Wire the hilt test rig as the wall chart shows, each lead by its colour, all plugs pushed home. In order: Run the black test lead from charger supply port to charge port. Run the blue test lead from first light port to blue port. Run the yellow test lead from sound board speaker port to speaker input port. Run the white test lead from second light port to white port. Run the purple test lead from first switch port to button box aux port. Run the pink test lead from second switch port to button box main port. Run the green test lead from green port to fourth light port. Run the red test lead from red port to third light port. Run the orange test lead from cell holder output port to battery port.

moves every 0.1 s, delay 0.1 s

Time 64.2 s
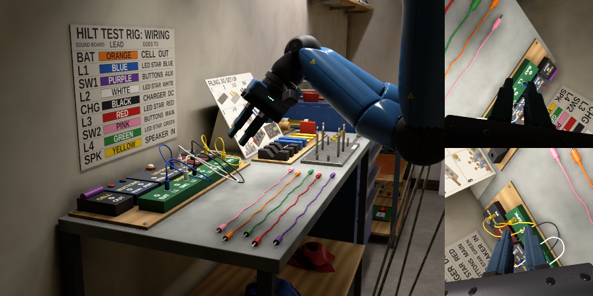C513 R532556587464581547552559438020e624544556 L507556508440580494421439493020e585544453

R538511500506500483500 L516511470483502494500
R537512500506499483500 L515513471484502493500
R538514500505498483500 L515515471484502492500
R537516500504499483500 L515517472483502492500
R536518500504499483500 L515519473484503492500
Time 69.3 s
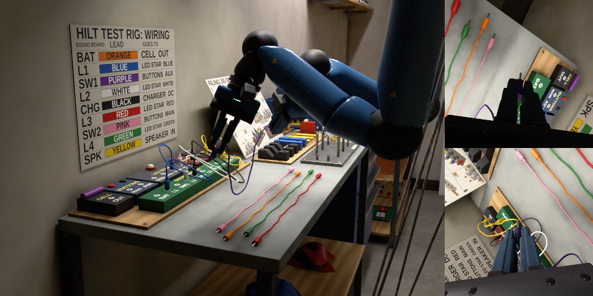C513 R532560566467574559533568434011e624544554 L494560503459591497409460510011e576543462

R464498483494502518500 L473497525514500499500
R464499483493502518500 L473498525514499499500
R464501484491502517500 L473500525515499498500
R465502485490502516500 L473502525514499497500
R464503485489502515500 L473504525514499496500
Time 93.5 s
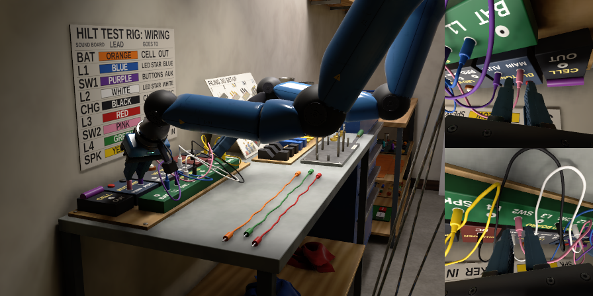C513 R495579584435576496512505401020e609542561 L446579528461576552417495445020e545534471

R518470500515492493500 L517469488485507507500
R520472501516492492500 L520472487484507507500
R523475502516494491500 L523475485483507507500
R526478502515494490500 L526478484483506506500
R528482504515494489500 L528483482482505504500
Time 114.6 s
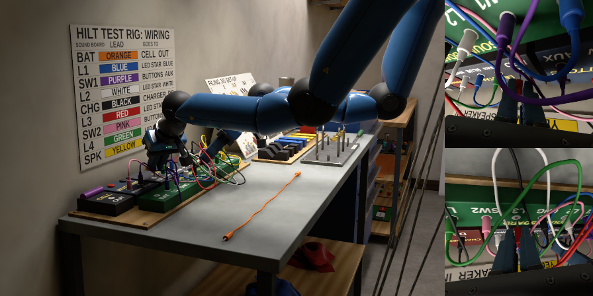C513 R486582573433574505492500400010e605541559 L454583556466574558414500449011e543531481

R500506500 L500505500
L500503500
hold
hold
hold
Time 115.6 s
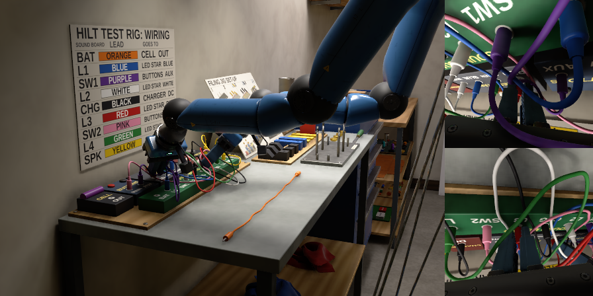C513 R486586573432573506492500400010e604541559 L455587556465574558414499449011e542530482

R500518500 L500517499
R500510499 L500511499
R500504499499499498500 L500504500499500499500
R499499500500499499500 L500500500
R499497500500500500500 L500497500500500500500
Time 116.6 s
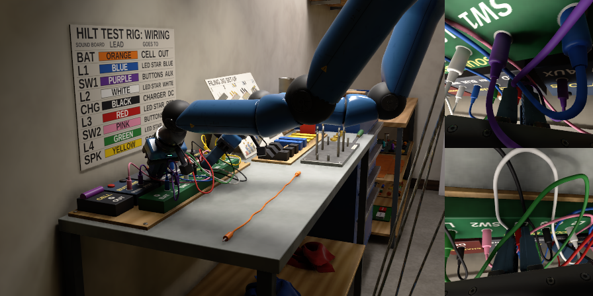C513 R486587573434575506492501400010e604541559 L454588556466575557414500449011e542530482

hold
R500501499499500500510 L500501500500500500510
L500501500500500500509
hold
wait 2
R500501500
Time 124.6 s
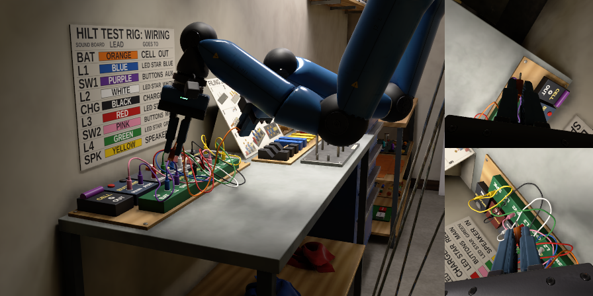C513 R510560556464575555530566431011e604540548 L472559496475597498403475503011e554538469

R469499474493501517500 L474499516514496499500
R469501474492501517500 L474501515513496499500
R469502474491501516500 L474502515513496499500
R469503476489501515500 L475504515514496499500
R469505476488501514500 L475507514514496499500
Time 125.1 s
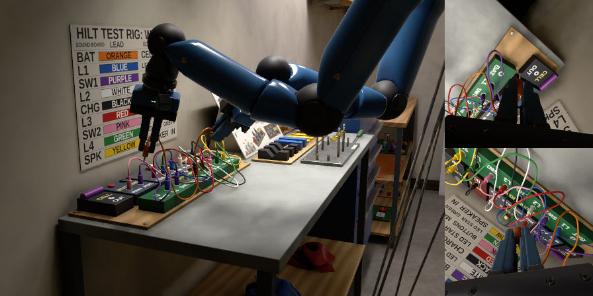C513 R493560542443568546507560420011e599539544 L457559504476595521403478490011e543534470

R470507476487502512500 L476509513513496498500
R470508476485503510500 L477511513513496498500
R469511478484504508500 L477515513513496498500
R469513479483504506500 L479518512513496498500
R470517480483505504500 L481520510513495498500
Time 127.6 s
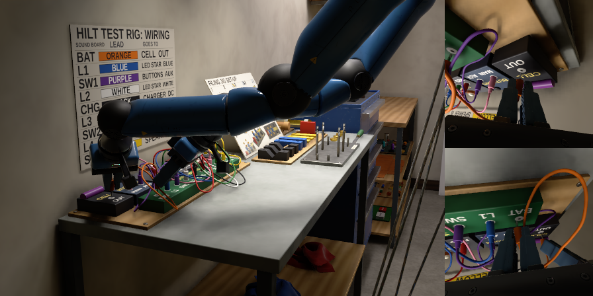C513 R462583520434574514475496403011e575525538 L436582515476574563406500465011e527525466

R500498497
R502499505
R502500506
hold
hold
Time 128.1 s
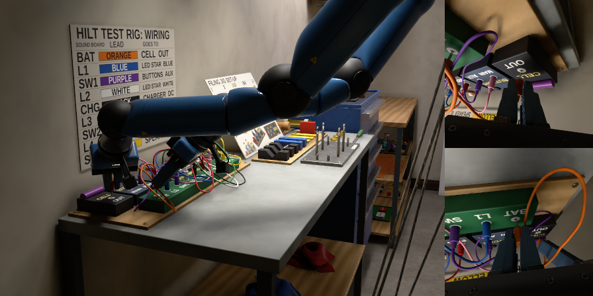C513 R462583520434574514475496403011e575525537 L436582515476574563406500465011e527525466

hold
hold
L500501500
R500501500 L499503500
R500503500 L499505500
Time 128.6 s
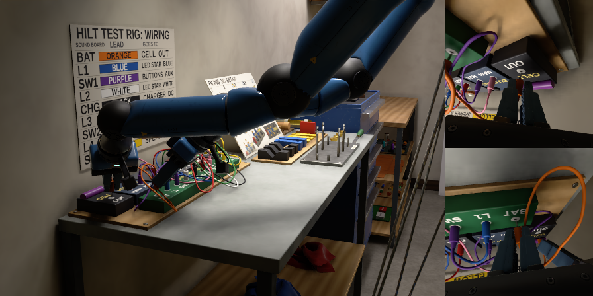C513 R462583519434574514475496403011e575525537 L436583515476574563406500465011e527525466

R500504500 L500506500
R500503500
hold
hold
R501507499499500499500 L501508499
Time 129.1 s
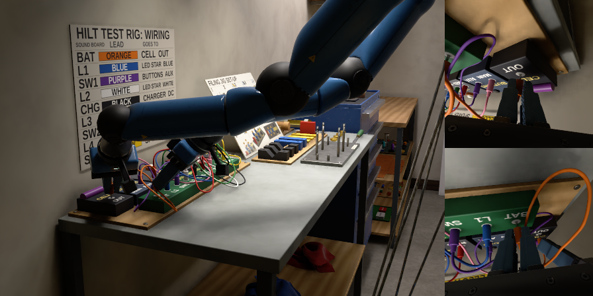C513 R462584520434574514475496403011e574524537 L435584515476574563406500465011e526524466

R501513499 L501514498499500500500
R502517499499500498500 L501516498498500499500
R501518499499500496500 L501518499496500498500
R501520500 L500520499
R500516500 L500517500
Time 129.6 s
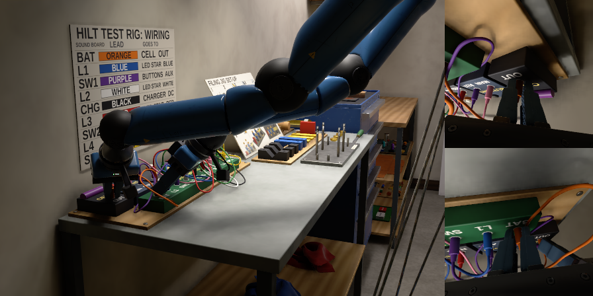C513 R462587519434574514475495403011e573523536 L436588515475575562406498465011e525523466

R500509500 L500509500
R499503500500500498500 L500502501500500499500
R499499500 L500498501
R499496499500499501500 L500496500501500500500
R499497499500499501500 L500497500501500500500
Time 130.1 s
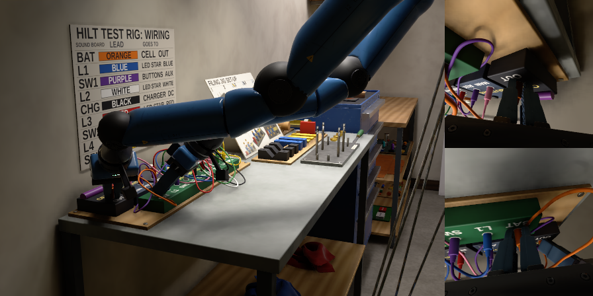C513 R462587520435575514474496403011e573524537 L435588515477575562406500465011e526524466

R499499499 L500499500500500500500
R499500499
hold
hold
R499500499500500500510 L500500500500500500510
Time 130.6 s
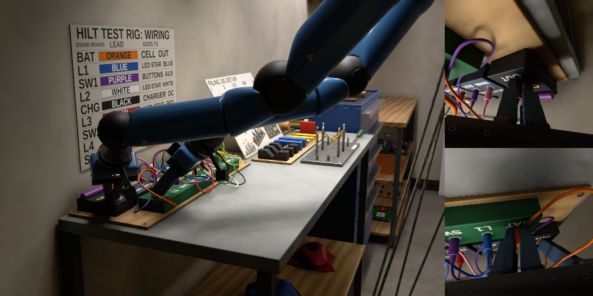C513 R462587520435574514475496403011e573524537 L435588515477575562406500465011e525523466

R499500499499500500509 L500500500500500500509
hold
hold
hold
hold
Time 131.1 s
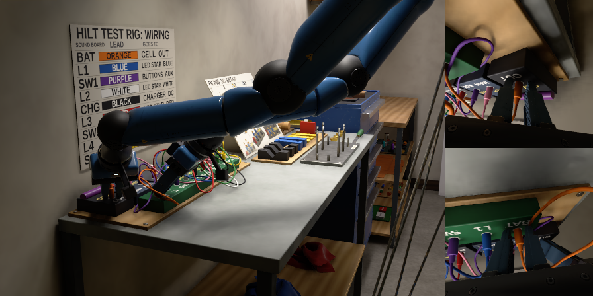C513 R461587519435575513475495403020e573523537 L435588515477575562406500465020e525523466

R503494500 L502494498
R508485499 L503484493
R512474497 L504473489
R514464497 L506465487
R514459497 L506459488
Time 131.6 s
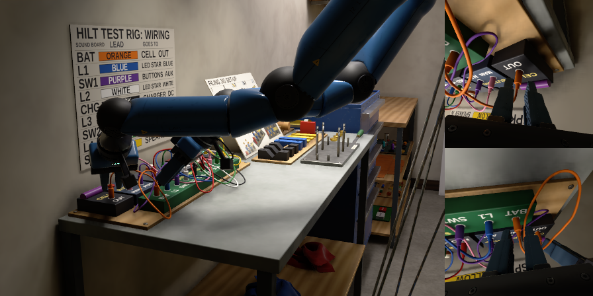C513 R465579519435575513475495403020e577527538 L437579511476575562406500465020e529526465

R512458497 L504457489
R508457498 L503457491
R506457499 L502457494
R504456499 L501457496
R503456499 L501456497
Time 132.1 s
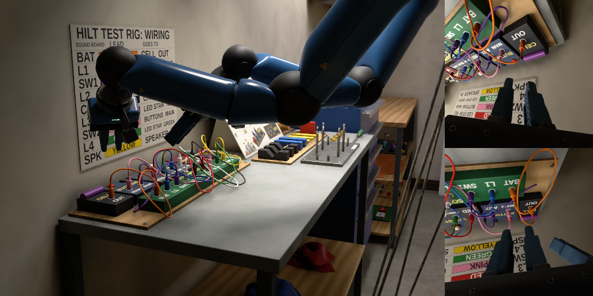C513 R471555518435575513475495403020e582530538 L439555506476575562407500464020e531528462

R502460500 L501461498
R501470500 L500470499
R500481500 L500482500
L500492501
hold
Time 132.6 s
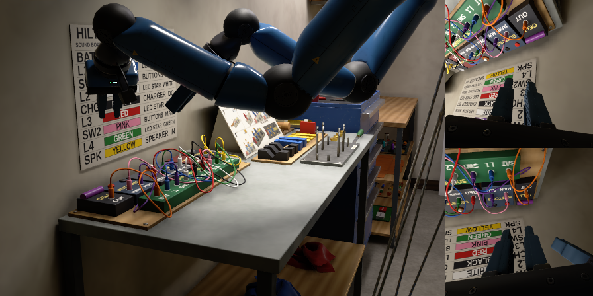C513 R471539517435575513475495403020e578527536 L439539506477575562406500465020e527525462

R500500500
hold
hold
hold
hold
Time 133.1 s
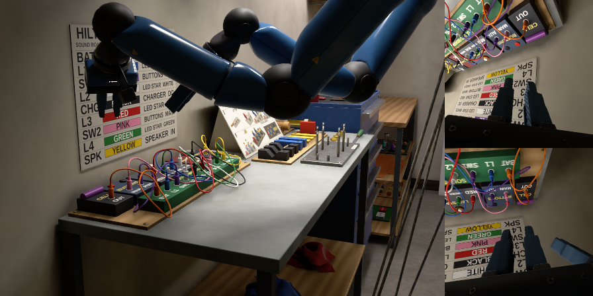C513 R471539517435575513475495403020e578527536 L439539506477575562406500465020e527524462

hold
hold
hold
hold
hold
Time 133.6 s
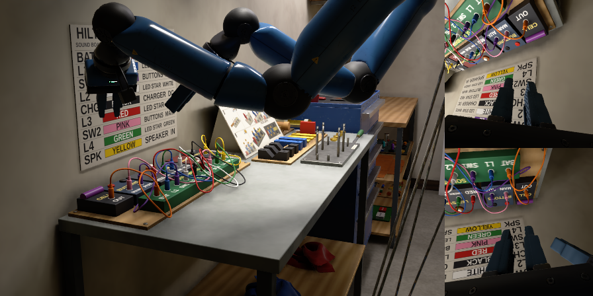C513 R471539517435575513475495403020e578527536 L439539506477575562406500465020e527524462

done
